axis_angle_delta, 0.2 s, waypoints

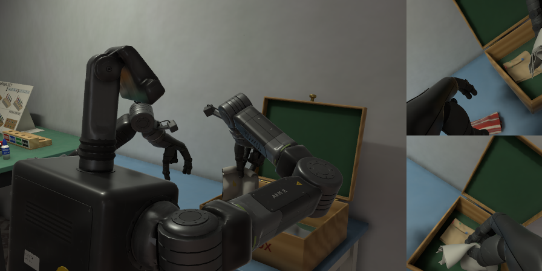R 575 41 211, -8 13 -99, 100 0 -8, 0, tips 13 39 125, 25 49 125, 2 50 125, -10 43 56, -22 42 51. L 522 250 177, 0 -9 -100, -100 0 0, 68, tips 15 -5 124, 24 -89 125, 7 -89 125, -10 -40 66, -22 -39 60. Base. Camera -378 -622 615, 74 63 -25, 65 -76 -1

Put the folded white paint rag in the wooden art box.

right position: 0.5 0.4 -1.4; rotation: -0.09 1.00 0.00 1.1; thumb: 0.5 2.3 -0.9; index: -0.5 -1.1 -0.5; middle: 0.4 -1.1 -0.6; ring: 0.0 0.0 0.0; little: 0.1 0.0 0.0
left position: 0.2 1.3 0.0; rotation: 0.95 0.28 0.15 0.3; gripper: 7.2; thumb: 0.0 0.1 0.0; index: 0.0 -0.2 0.0; middle: 0.0 -0.2 0.0; ring: 0.0 0.0 0.0; little: 0.0 0.0 0.0
base: 0.0 0.0 0.0
